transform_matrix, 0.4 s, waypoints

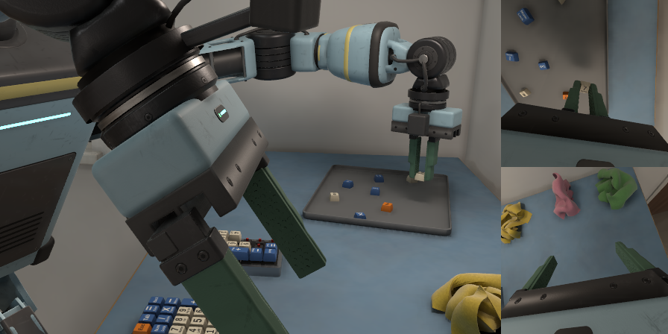R 690 -207 209, 52 22 -83, 39 -92 0, 110. L 570 544 69, 1 0 -100, 99 -13 1, 17. Base. Camera 805 -443 363, -50 82 -28, 85 52 1
right matrix: 0.759 0.389 0.522 0.690 0.324 -0.921 0.216 -0.207 0.565 0.005 -0.825 0.209; gripper: 0.110
left matrix: 0.129 0.992 0.011 0.570 0.992 -0.129 0.003 0.544 0.004 0.011 -1.000 0.069; gripper: 0.017
base: 0.000 0.000 0.000

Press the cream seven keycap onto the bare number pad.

right matrix: 0.759 0.389 0.522 0.690 0.324 -0.921 0.216 -0.207 0.565 0.005 -0.825 0.210
left matrix: 0.531 0.847 0.000 0.498 0.847 -0.531 0.000 0.399 0.000 0.000 -1.000 0.071; gripper: 0.012
